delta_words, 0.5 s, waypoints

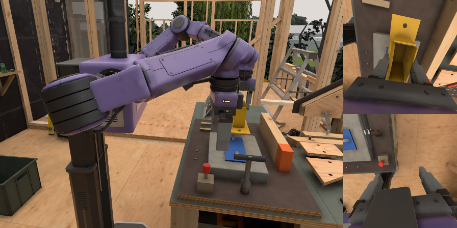R 125 251 536, 0 100 0, -4 0 -100, 94. L 293 295 928, 0 100 0, 98 0 -18, 52. Base. Camera 504, 0 34 94, 100 -1 0

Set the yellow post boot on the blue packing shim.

R left 1 up 1 tipaway 0 L left 36 down 7 near 111 tipnear 1 ccw 1 close 10 B500500500
